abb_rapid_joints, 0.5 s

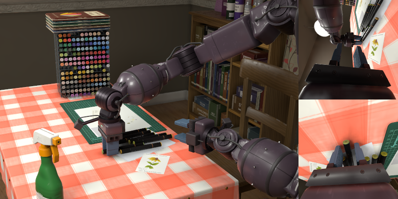R joints 38 54 -34 75 -119 80 -161, 621 -444 16, 0 0 -100, -4 -100 0, 34. L joints 44 9 -66 92 -7 -11 128, 462 -257 131, 31 -95 -7, 2 8 -100, 34. Torso joints 220. Camera 1038 695 622, -41 -85 -34, -90 44 1
T_ROB_R: MoveAbsJ [37.9,54.4,-33.6,75.2,-118.9,80.0,-161.1], vmax, fine, tool0;
T_ROB_R: g_MoveTo 33.7;
T_ROB_L: MoveAbsJ [43.7,9.5,-66.4,92.0,-7.0,-10.8,127.6], vmax, fine, tool0;
T_ROB_L: g_MoveTo 34.4;
Set_torso [219.8];

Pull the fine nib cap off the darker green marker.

T_ROB_R: MoveAbsJ [37.8,54.5,-33.6,75.3,-118.8,80.0,-161.1], vmax, fine, tool0;
T_ROB_R: g_MoveTo 0.0;
